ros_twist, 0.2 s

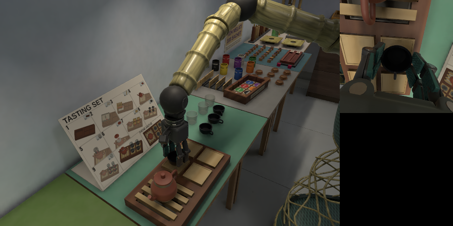R 778 159 836, 0 -1 -100, 77 -63 1, 57. Camera 679 811 1460, 14 -82 -56, -99 -14 -4

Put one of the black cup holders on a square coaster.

twist: {linear: {x: 0.001, y: -0.004, z: -0.020}, angular: {x: 0.00, y: 0.00, z: 0.00}}
gripper: {position: 0.051}
